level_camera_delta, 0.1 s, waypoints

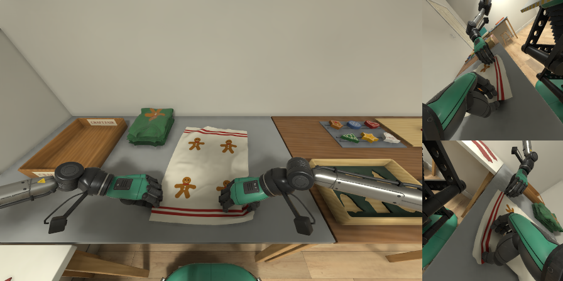R 85 465 168, -5 100 1, -100 -5 4, 59, tips 15 10 124, 21 84 125, 4 84 125, -13 85 122, -27 84 109. L -187 459 180, 29 96 2, -95 29 -8, 12, tips 15 -34 124, 21 -61 125, 4 -61 126, -13 -61 121, -28 -62 109. Base. Head 0 36. Camera 482, 0 70 72, 100 0 0

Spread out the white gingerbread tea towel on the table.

R500500500500500501508t500492500i500500500m500500500r500500500l499503500 L501500501500500500504t500502500i500499500m500499500r500499500l500499500 B501500500 E499500
